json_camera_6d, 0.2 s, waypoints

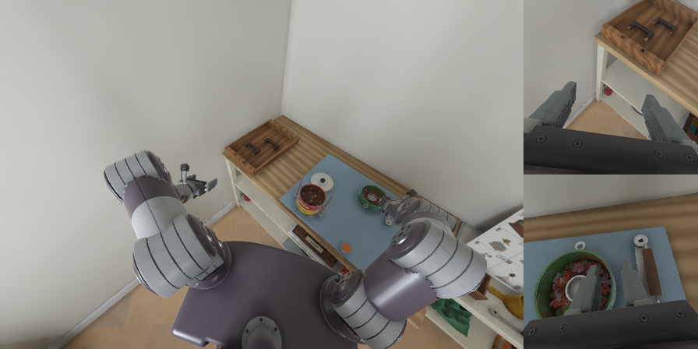R 623 128 853, 50 -9 86, 76 53 -38, 32. L -263 25 800, 17 -25 95, 97 19 -12, 94. Base. Camera 1649, 0 -59 -81
{"right": {"position": [0.623, 0.128, 0.853], "rotation": [0.425, -0.843, -0.330, 0.755, 0.531, -0.384], "gripper": 0.032}, "left": {"position": [-0.263, 0.025, 0.800], "rotation": [0.150, -0.949, -0.276, 0.974, 0.190, -0.122], "gripper": 0.094}, "base": [0.000, 0.000, 0.000]}

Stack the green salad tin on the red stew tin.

{"right": {"position": [0.624, 0.133, 0.865], "rotation": [0.429, -0.841, -0.328, 0.750, 0.534, -0.390], "gripper": 0.032}, "left": {"position": [-0.263, 0.025, 0.800], "rotation": [0.150, -0.949, -0.278, 0.974, 0.190, -0.123], "gripper": 0.094}, "base": [0.000, 0.000, 0.000]}
